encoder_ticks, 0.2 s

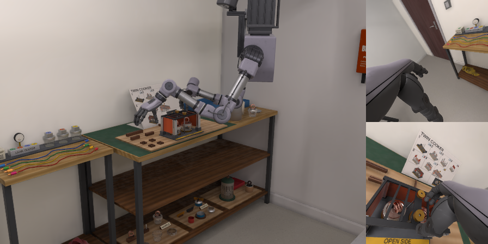R joints 10 -3 98 -33 -85 51, 494 -339 213, 0 -1 -100, 58 -82 1, 58, tips 15 10 124, 24 83 125, 5 84 125, -11 40 66, -27 38 59. L joints 22 19 100 0 -84 34, 578 428 327, 12 -3 -99, -83 -55 -9, 96, tips 15 12 123, 26 -105 124, 5 -106 125, -16 -106 122, -40 -102 103. Torso joints 769. Base. Camera 76 2350 897, 15 -95 -28, -99 -16 0
2157,2015,3167,1675,1085,2628,58,15,10,124,24,83,125,5,84,125,-11,40,66,-27,38,59,2296,2268,3187,2053,1093,2436,96,15,12,123,26,-105,124,5,-106,125,-16,-106,122,-40,-102,103,769,0,0,2048

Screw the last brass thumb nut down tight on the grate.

2151,2022,3235,1655,1058,2597,60,15,9,124,24,84,125,5,85,125,-12,41,65,-27,38,59,2295,2268,3188,2053,1092,2437,96,15,12,123,26,-105,124,5,-106,125,-16,-106,122,-40,-102,103,769,0,0,2048
